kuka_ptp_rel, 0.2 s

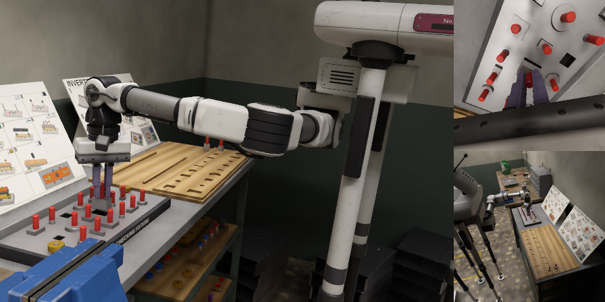R joints -94 96 87 95 84 93 35, 610 386 938, 0 0 -100, 59 81 0, 11. Torso joints 618. Camera -30 1107 1294, 42 -87 -25, -89 -45 9

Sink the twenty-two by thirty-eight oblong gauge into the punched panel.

PTP_REL {A1 0.32, A2 -0.14, A3 0.18, A4 -0.34, A5 0.18, A6 -0.12, A7 0.54}
GRIP(0.0)
